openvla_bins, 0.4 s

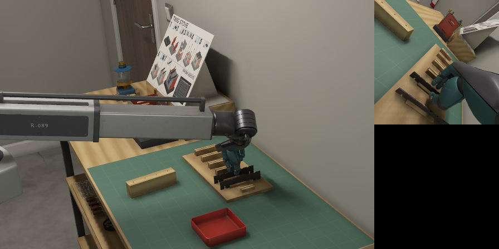R 148 144 1974, 19 88 42, -38 -33 86, 15, tips 15 33 122, 24 64 123, 7 63 123, -8 32 78, -18 32 70. Base. Camera 964, -9 -91 -39

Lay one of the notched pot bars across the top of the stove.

128 133 130 128 128 128 42 127 125 129 128 128 128 128 130 129 128 128 129 128 128 129 128 128 128
